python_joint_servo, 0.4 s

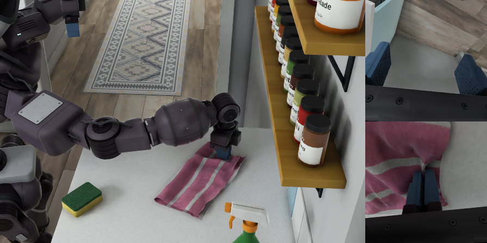R joints 111 76 -53 55 -96 97 -135, 868 -494 15, 4 2 -100, 63 78 4, 3. L joints 157 41 -56 111 -52 106 -64, 456 -52 269, 0 0 -100, 0 100 0, 94. Torso joints 57. Camera 501 -1605 990, 17 79 -59, 98 -20 1
right.servo_j([1.938, 1.320, -0.930, 0.968, -1.669, 1.699, -2.359])
right.gripper.move(0.003)
left.servo_j([2.742, 0.710, -0.972, 1.934, -0.906, 1.846, -1.123])
left.gripper.move(0.094)
torso.move(0.057)

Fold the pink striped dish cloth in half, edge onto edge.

right.servo_j([1.955, 1.325, -0.928, 0.959, -1.670, 1.715, -2.369])
right.gripper.move(0.004)
left.servo_j([2.743, 0.710, -0.971, 1.935, -0.905, 1.846, -1.122])
